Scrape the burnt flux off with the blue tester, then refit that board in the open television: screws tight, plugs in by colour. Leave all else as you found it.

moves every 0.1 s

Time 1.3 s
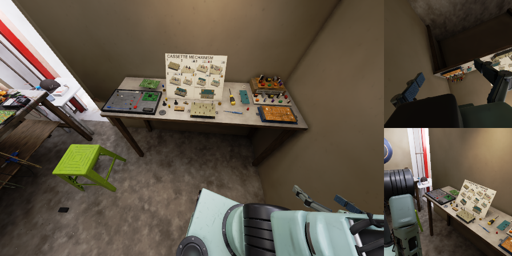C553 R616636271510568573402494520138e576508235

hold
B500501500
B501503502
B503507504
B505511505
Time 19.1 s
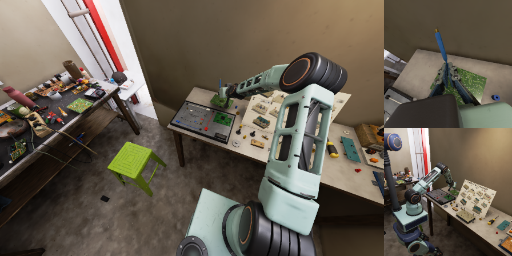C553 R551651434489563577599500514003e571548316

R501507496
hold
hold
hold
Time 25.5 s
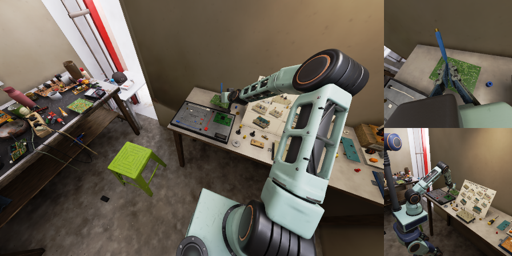C553 R553651425489563577599501514003e575544312

R496507530
R500510500
R503506483
R503506479
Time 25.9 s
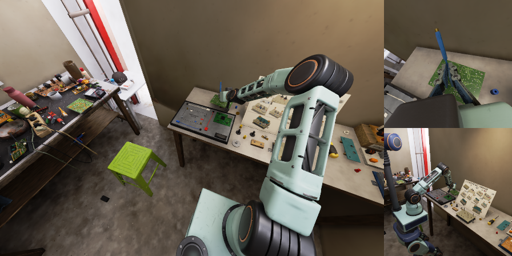C553 R552653429489562578599500514003e574548315

R503506477
R504505476
R503500481
R502495488
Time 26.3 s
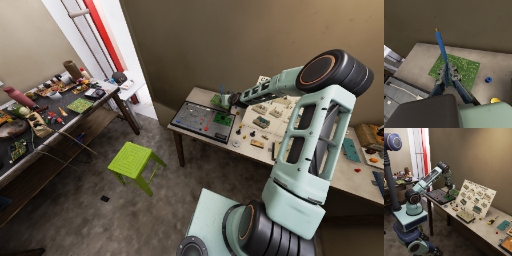C553 R553653421489563577599501514003e577544311

R501493495
R500496498
hold
hold
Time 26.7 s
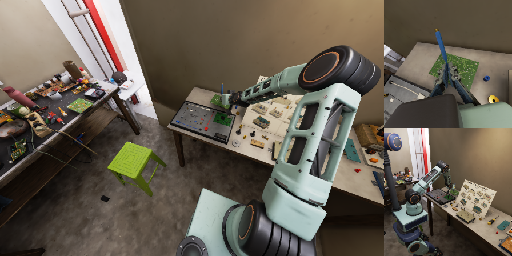C553 R553651421489563577599501514003e576542309

R503500529
R505502552
R504508535
R503510502
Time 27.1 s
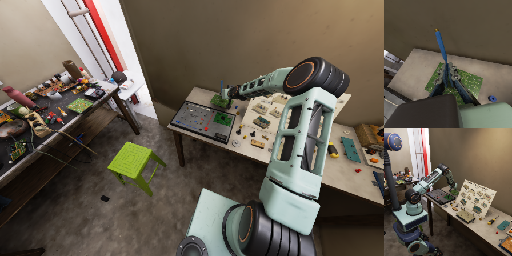C553 R555653434489563577599501514003e574550315

R503506482
R504506476
R504506473
R504505473
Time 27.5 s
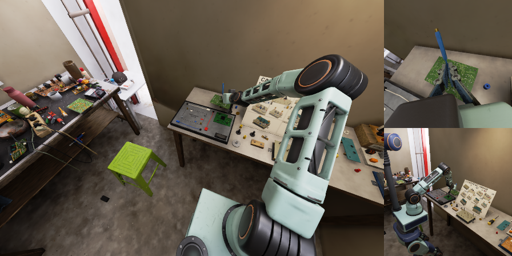C553 R556653425489561578599500514003e578547312

R503500479
R502495491
R498494524
R494498549
